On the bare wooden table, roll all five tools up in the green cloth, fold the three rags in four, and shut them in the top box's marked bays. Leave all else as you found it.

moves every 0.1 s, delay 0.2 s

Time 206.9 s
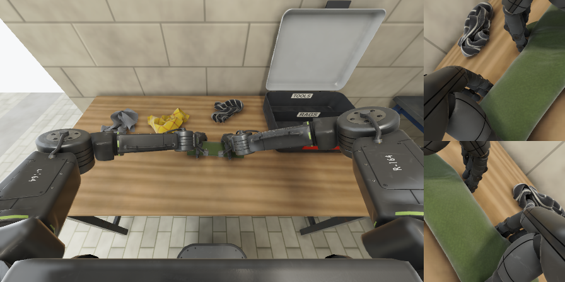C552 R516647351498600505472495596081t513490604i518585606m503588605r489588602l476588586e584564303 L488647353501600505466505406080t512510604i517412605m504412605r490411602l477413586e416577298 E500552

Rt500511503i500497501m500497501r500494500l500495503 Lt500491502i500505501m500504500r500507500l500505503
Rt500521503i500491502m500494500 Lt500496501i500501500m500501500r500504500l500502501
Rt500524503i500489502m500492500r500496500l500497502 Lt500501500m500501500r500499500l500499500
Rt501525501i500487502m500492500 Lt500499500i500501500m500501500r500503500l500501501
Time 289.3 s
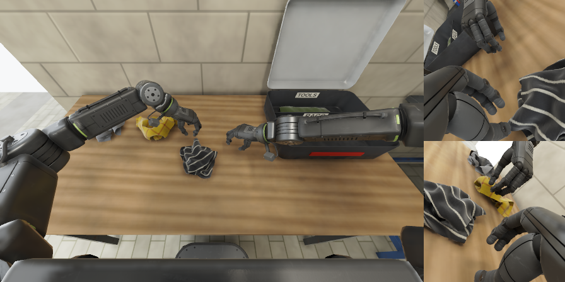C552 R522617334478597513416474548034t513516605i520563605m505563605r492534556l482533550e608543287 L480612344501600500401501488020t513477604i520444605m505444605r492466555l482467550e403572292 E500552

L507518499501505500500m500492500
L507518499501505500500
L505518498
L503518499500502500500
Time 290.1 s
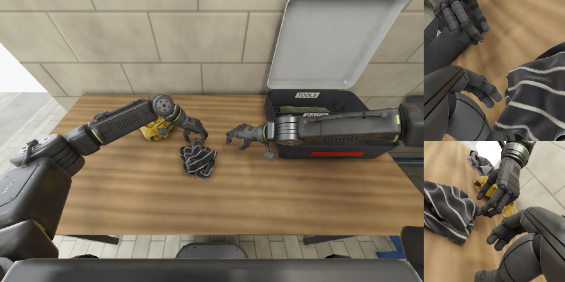C552 R522617334478597513416474548034t513516605i520563605m505563605r492534556l482533550e608543287 L484624344500600500400500496039t512487604i520435606m505435605r492466555l482467550e408577294 E500552

hold
hold
hold
L500500499
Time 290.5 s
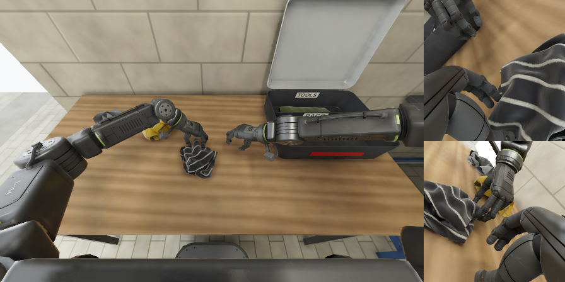C552 R522617334478597513416474548034t513516605i520563605m505563605r492534556l482533550e608543287 L484628344500600500400500496039t512487604i520435606m505435605r492466555l482467550e409579293 E500552

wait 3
Lt500499500i500501500
Lt500494499i499503499m500503499l500500499
Lt500497500i500503500m500503500l501500500
Lt500494500i500503500m500503500
Lt500501500i500500501m500500501
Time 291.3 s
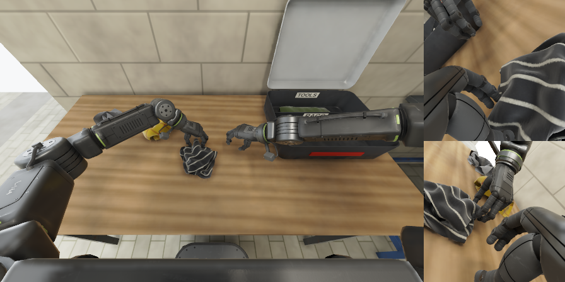C552 R522617334478597513416474548034t513516605i520563605m505563605r492534556l482533550e608543287 L484628344500600500400500496035t513484604i520437605m505436605r492466555l482467550e409579293 E500552

Lt500501500i500501500m500501500
Lt501493499i499505499m500505499r500500499l500500499
Lt500498501i500503500m500503500r500501500l499500500
Lt500495499i500504499m500503499
Lt500491498i500506499m500505499r500500498l500500498
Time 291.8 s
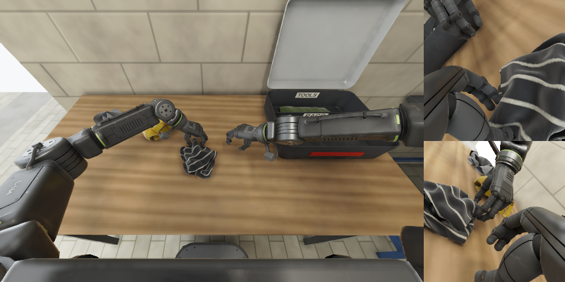C552 R522617334478597513416474548034t513516605i520563605m505563605r492534556l482533550e608543287 L484628344500600500400500496026t513479604i520441605m505440605r492466555l483467550e409579293 E500552

Lt501487496i499508498m500507498
Lt501485495i499508498m499508497r500500497
Lt501487496i499507498m499507498r500500498l501499498
Li500505499m500505499r500500498
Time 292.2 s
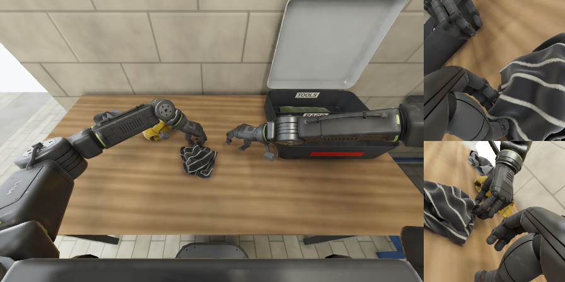C552 R522617334478597513416474548034t513516605i520563605m505563605r492534556l482533550e608543287 L484628344500600500400500496010t513469602i519448604m505446603r492466553l482467548e409579293 E500552

Li500505500m500504500r500500498l501499498
Lt501493498i500506499m500504499r500500498l500500498
Li499507498m500505499r500500498l500500498
Lt501491497i499508498m500505499r500500498l500500498
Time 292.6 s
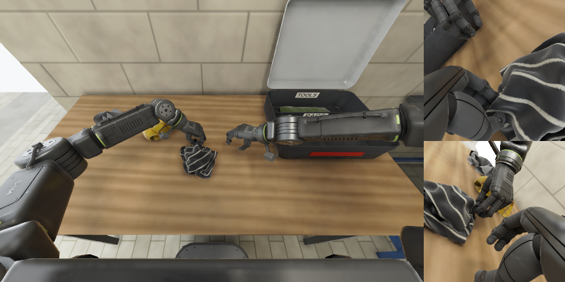C552 R522617334478597513416474548034t513516605i520563605m505563605r492534556l482533550e608543287 L484628344500600500400500496000t514463600i519451604m505451603r492466551l483466546e409579293 E500552

Lm500505499r500499498
Lt500490496i499509497m500505498l500499499
Lt500488496i498509497m500506498
Lr499499499
Lt501488495i498510497
Lt501487494i499511496m499507497
Lr500499499
Li498511496
Lm500507497
hold
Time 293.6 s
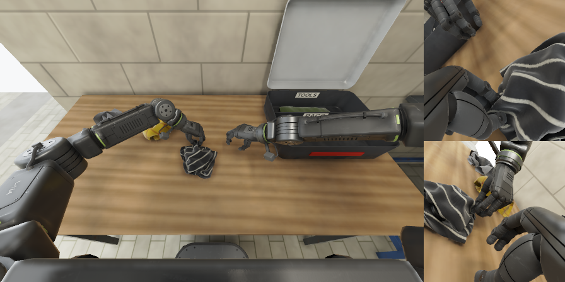C552 R522617334478597513416474548034t513516605i520563605m505563605r492534556l482533550e608543287 L484628344500600500400500496000t514463602i520452605m505454604r491464547l482465543e409579293 E500552

Lt501486494i498511496
Li498512496
Lm499507497
L499496499t501485493
L498490498i498512495m499507496
L497482498m499507496e496489502
L495475497
L494471497
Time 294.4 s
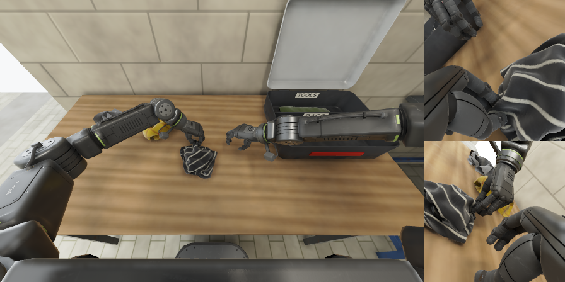C552 R522617334478597513416474548034t513516605i520563605m505563605r492534556l482533550e608543287 L483627344500600500400500496000t515464603i520453606m505455604r491464547l482465543e408579293 E500552

L492469497501500500500t500484493
L490469496502499500500
L489469496503499499500
L487469496505499499500
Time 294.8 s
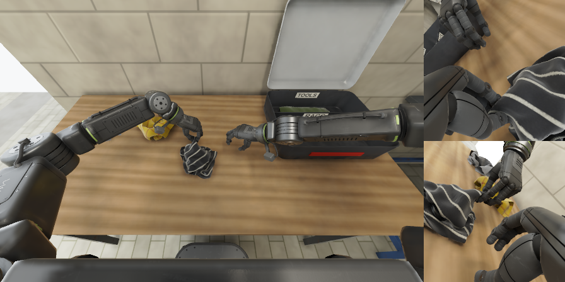C552 R522617334478597513416474548034t513516605i520563605m505563605r492534556l482533550e608544287 L482619343500600500400500496000t515464603i520453606m505456604r491464547l482465543e406575293 E500552

L487469496507499498500
L485470496508499498500
L484471495510498497500
L483471495511498497500
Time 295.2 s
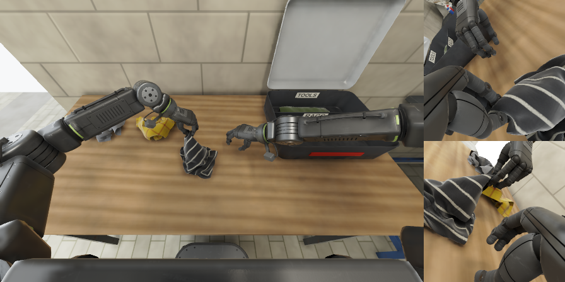C552 R522617334478597513416474548034t513516605i520563605m505563605r492534556l482533550e608544287 L478609343501600505400501495000t515464603i520453606m505456604r491464547l482465543e401571291 E500552

L482471495512498497500
L483475496511499497500
L486480496510499497500
L490488497507500498500
